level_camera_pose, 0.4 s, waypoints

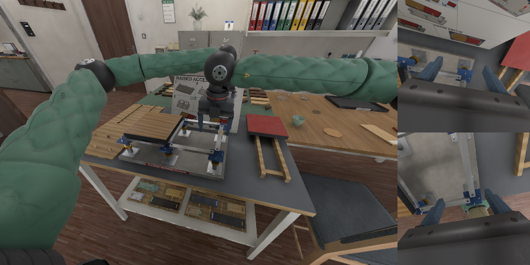R 57 290 402, 0 100 0, 97 0 -24, 90. L 113 290 632, 0 100 0, 97 0 -24, 90. Base. Camera 452, 0 60 80, 100 0 0
R514572351500600500597500476090 L528573408500600500597500476090 B500500500

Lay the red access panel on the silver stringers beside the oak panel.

R554572350500600500597500476090 L568572408500600500597500476090
